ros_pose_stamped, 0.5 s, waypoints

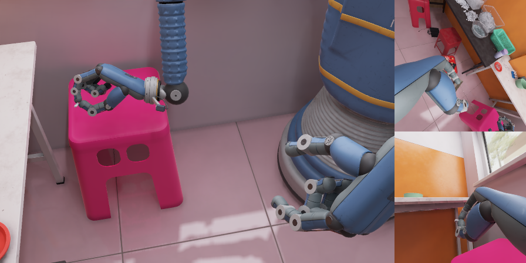R 718 -759 603, 74 -52 -42, -9 -70 70, 0, tips 30 63 176, 33 87 179, 11 72 101, -19 69 90. L 852 -14 955, -17 -83 -53, -79 -21 57, 44, tips 26 -27 197, 26 -123 198, 11 -70 120, -19 -65 106. Camera 1289 95 1573, -53 -37 -76, -56 83 -1
right_pose: {position: {x: 0.7180, y: -0.7586, z: 0.6031}, orientation: {x: 0.835, y: 0.117, z: 0.393, w: 0.366}}
right_gripper: {position: 0.0000}
right_thumb: {thumb_x: 0.0295, thumb_y: 0.0629, thumb_z: 0.1757}
right_index: {index_x: 0.0332, index_y: 0.0867, index_z: 0.1790}
right_middle: {middle_x: 0.0111, middle_y: 0.0724, middle_z: 0.1010}
right_ring: {ring_x: -0.0185, ring_y: 0.0694, ring_z: 0.0899}
left_pose: {position: {x: 0.8523, y: -0.0138, z: 0.9553}, orientation: {x: 0.764, y: -0.428, z: 0.148, w: 0.460}}
left_gripper: {position: 0.0440}
left_thumb: {thumb_x: 0.0263, thumb_y: -0.0268, thumb_z: 0.1971}
left_index: {index_x: 0.0263, index_y: -0.1230, index_z: 0.1979}
left_middle: {middle_x: 0.0110, middle_y: -0.0705, middle_z: 0.1198}
left_ring: {ring_x: -0.0188, ring_y: -0.0649, ring_z: 0.1062}

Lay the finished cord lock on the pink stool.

right_pose: {position: {x: 0.6684, y: -0.7806, z: 0.5452}, orientation: {x: 0.921, y: 0.119, z: 0.196, w: 0.315}}
right_thumb: {thumb_x: 0.0298, thumb_y: 0.0676, thumb_z: 0.1734}
right_index: {index_x: 0.0342, index_y: 0.0807, index_z: 0.1762}
right_middle: {middle_x: 0.0111, middle_y: 0.0724, middle_z: 0.1009}
right_ring: {ring_x: -0.0185, ring_y: 0.0694, ring_z: 0.0898}
left_pose: {position: {x: 0.8520, y: -0.0138, z: 0.9553}, orientation: {x: 0.764, y: -0.428, z: 0.148, w: 0.460}}
left_thumb: {thumb_x: 0.0264, thumb_y: -0.0269, thumb_z: 0.1971}
left_index: {index_x: 0.0262, index_y: -0.1234, index_z: 0.1982}
left_middle: {middle_x: 0.0110, middle_y: -0.0705, middle_z: 0.1200}
left_ring: {ring_x: -0.0187, ring_y: -0.0649, ring_z: 0.1064}
